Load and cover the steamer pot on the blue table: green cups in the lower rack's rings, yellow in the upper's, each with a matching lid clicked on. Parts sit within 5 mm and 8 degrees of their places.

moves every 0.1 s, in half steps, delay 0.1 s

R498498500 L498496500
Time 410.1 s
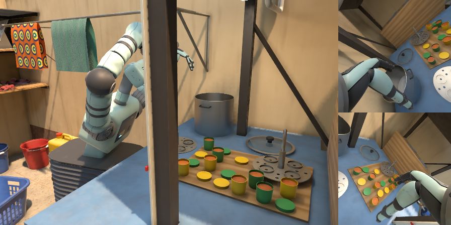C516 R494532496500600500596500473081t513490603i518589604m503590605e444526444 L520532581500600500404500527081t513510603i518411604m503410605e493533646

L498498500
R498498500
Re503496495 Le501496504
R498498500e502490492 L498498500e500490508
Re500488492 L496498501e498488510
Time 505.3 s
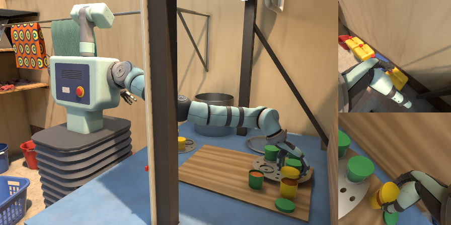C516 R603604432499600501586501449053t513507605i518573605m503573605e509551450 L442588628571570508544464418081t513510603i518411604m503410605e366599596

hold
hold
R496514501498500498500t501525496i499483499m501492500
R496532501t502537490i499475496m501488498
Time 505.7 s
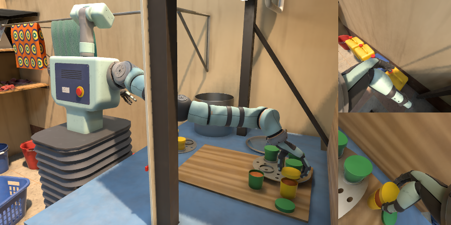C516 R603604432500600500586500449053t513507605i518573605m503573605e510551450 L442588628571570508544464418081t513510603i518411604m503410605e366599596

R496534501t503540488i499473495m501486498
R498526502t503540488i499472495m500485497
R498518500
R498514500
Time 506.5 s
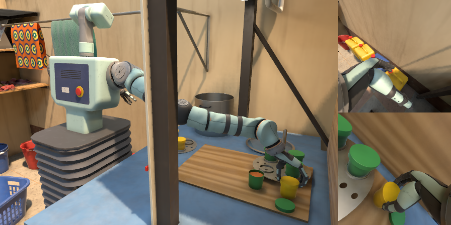C516 R603613432501600500586499449052t511509604i518573605m502574605e511556454 L441588628572569508544464418081t513510603i518411604m503410605e366599596

hold
hold
R498518498
hold
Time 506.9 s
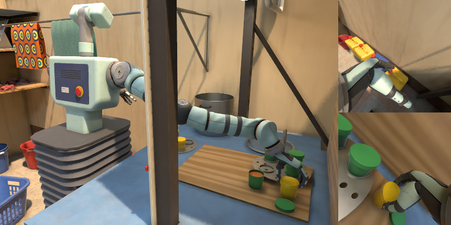C516 R603614432502600499586498449052t511509604i518573605m502574605e511556454 L441588628572569508544464418081t513510603i518411604m503410605e367599596

hold
R496490499500498502500
R495462505500494502500
R492430525502482500500
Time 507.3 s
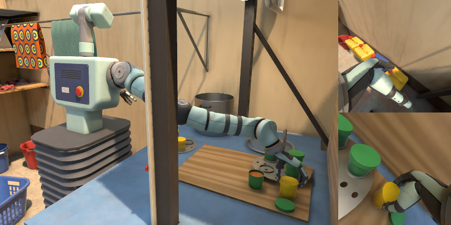C516 R603612432501600499586499450052t511509604i518573605m502573605e510556453 L442588628571570508544464418081t513510603i518411604m503410605e367599596

R483412547502472500500t505540488m501486498
R472418570500466500500
R468436587500464500500
R468460595500466500500
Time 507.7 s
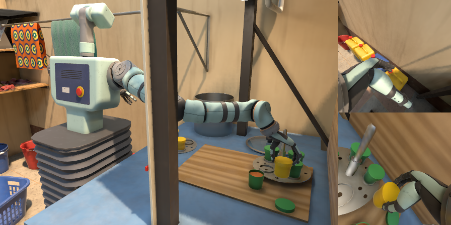C516 R599597444501600499595499469052t511509604i518573605m502574605e504549444 L441588628571569508544464418081t513510603i518411604m503410605e366599596

R465476599502466502500
R461486600502464502500
R457492599502464500500
R453494600502464500500
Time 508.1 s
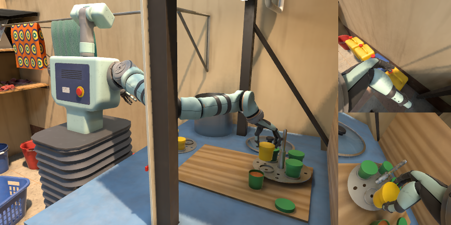C516 R592593466501600499600499494052t512509604i518573605m502573605e499548441 L442588628571570508544464418081t513510603i518411604m503410605e367599596

R449494597502464500500
R447496597502466502500
R446498594502466502500
R444496594502464500500
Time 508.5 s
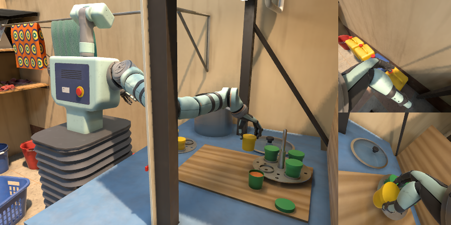C516 R582593487501600499598499520052t512509604i518573605m502573605e498548440 L442588628571570508544464418081t513510603i518411604m503410605e367599596

R440496593502464500500
R437496590500466502500
R435496588500464502500
R431496587502464500500
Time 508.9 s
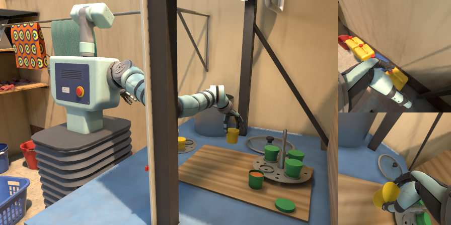C516 R569593507501600498589500545052t512509604i518573605m502573605e499548441 L442588628571570508544464418081t513510603i518411604m503410605e367599596

R429496587502466500500
R428496582502466502500
R427496580502464502500
R425498579502464500500
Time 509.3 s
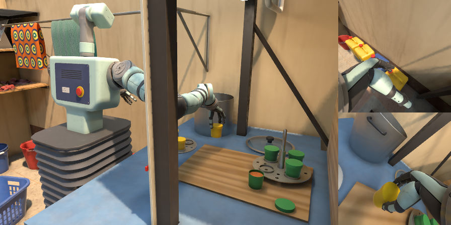C516 R554594525501600499575500566052t512509604i518573605m502573605e503548443 L442588628571570508544464418081t513510603i518411604m503410605e367599596

R421500577500464500500
R420508574500464502500e532510532
R419520570502466502500
R424536563502466500500
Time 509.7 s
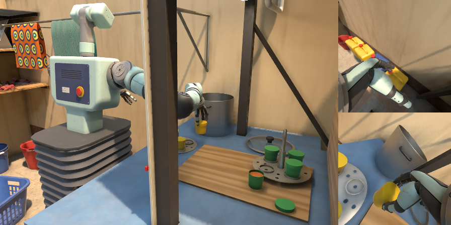C516 R538596542501600499555500584052t512509604i518573605m502573605e510548449 L442588628571570508545464418081t513510603i518411604m503410605e367599596

R432548554502466500500
R453548537502472502500
R474540517500480502500t503540488
R487522505500490500500
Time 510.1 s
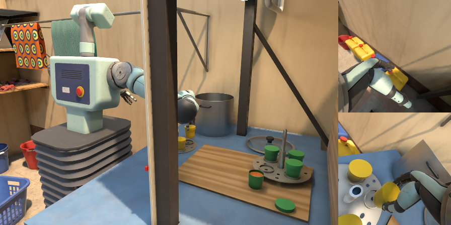C516 R526606552501600499536501593052t512509604i518573605m502573605e513556457 L442588628571570508544464418081t513510603i518411604m503410605e367599596

hold
R498498500
hold
hold
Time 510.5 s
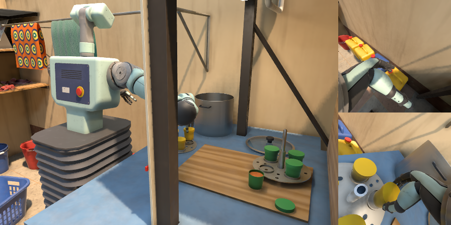C516 R526609552501600499533500594052t510509604i518573605m502574605e513558457 L442588628571570508544464418081t513510603i518411604m503410605e367599596

R496508499502500502500
R492520498
R492520500
R496516501
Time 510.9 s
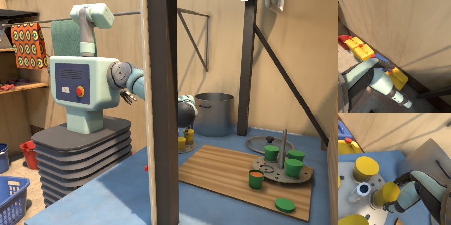C516 R525612552499600500533500594052t510509604i518573605m502574605e512559457 L442588628571570508544464418081t513510603i518411604m503410605e367599596

R498512500
R498506500
R498500500
hold
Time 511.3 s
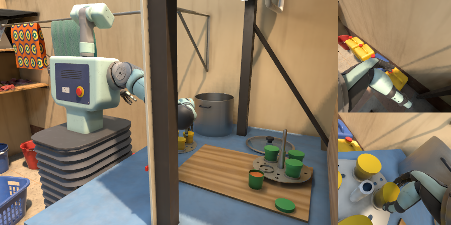C516 R525615552500600500533500594052t510509604i518573605m502574605e511562458 L442588628571570508544464418081t513510603i518411604m503410605e367599596

hold
R498498500t502521497i499486499m501492499
Rt501500500i500499500m500499500
R498496500t500499500i500501500m500501500
Rt500499500i500502500m500502500
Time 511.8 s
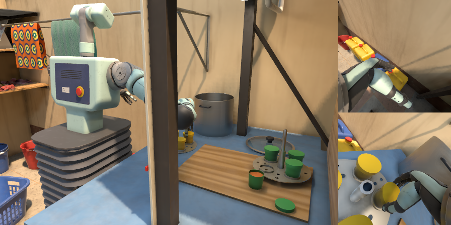C516 R525615552500600500533500594055t511507604i518573605m502574605e511562458 L442588628571570508544464418081t513510603i518411604m503410605e367599596

R498494500t500499500i500502500m500503500
R498490498t500499500i500503500m500503500
R503470495500504500500t501491499i500508500m500508500
R513450489500510500500t502485499i500512500m501513500e507474489
